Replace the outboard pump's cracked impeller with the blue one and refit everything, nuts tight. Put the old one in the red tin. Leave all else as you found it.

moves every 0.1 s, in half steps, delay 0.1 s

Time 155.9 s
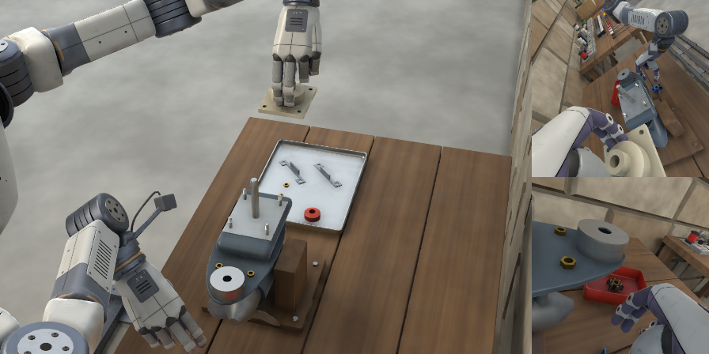C538 R463731448532595504549488413036t515521624i524572626m507572625r490540566l479539559e432676388 L505670529500600500517500599051t515487624i524422625m506421625r490457556l478458551e451660588

hold
hold
hold
R500514500t500495500i500505500m500505500e502494502
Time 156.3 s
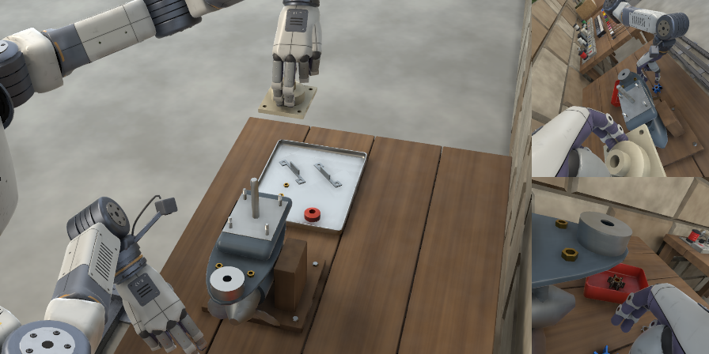C538 R463732448532595504549488414036t515521624i524572626m507572625r490540566l479539559e432676388 L505670529500600500517500599051t515487624i524422625m506421625r490457556l478458551e451661587

R500528500502498500500e504484506
R500534502t500496500e507482508
R500534502500498502500e509482511
R500534500e511478517
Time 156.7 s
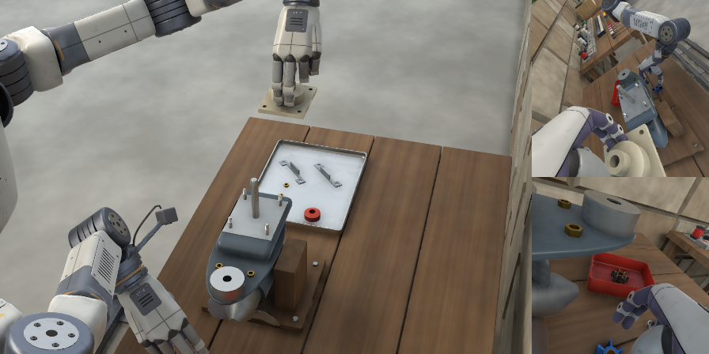C538 R463739448531595506550489414046t515517624i524577626m507577625r490540566l479539559e434672390 L505670529500600500517500599051t515487624i524422625m506421625r490457556l478458551e451660588

R500532500e511480517
R500524500e507490512
R500518500e505494510
R498514500e507486512
